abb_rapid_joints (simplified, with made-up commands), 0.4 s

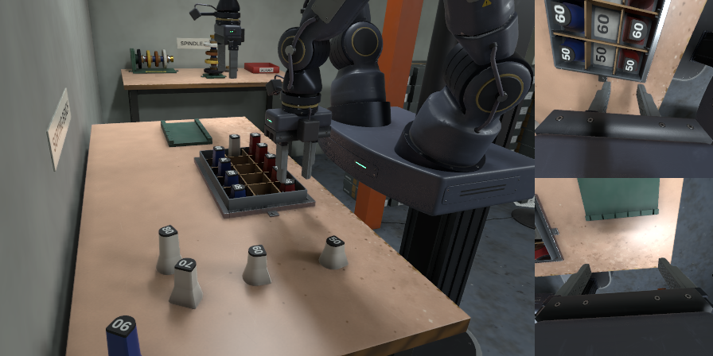R joints 8 6 -20 111 -19 56 -18, 341 -401 182, 0 0 -100, -1 -100 0, 110. L joints -19 34 3 124 -36 35 -31, 346 91 73, 0 0 -100, -100 -8 0, 42. Torso joints 436. Base. Camera 644 700 364, -34 -85 -41, -93 35 5
T_ROB_R: MoveAbsJ [8.3,5.7,-19.6,110.8,-19.1,55.5,-17.5], v10, fine, tool0;
T_ROB_R: g_MoveTo 110.0;
T_ROB_L: MoveAbsJ [-19.0,34.2,3.0,123.9,-36.4,35.2,-31.2], v10, fine, tool0;
T_ROB_L: g_MoveTo 41.9;
Set_torso [436.5];
Set_base [0.0,0.0,0.0];

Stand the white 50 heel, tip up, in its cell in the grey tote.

T_ROB_R: MoveAbsJ [8.3,5.7,-19.6,110.8,-19.2,55.5,-17.5], v10, fine, tool0;
T_ROB_L: MoveAbsJ [-3.1,26.0,-1.1,126.3,-36.8,34.1,-44.5], v300, fine, tool0;
